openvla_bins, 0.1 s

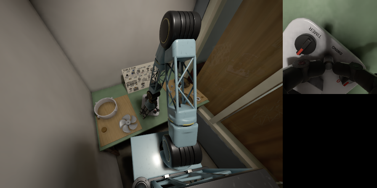R 89 172 966, -3 63 77, -84 41 -36, 11, tips 0 -20 159, 30 95 177, 0 14 161, -30 94 176. Base. Camera 1700, 0 -62 -78

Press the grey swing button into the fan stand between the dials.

128 128 128 128 128 128 20 128 128 128 128 128 128 128 128 128 128 128 128 128 128 128
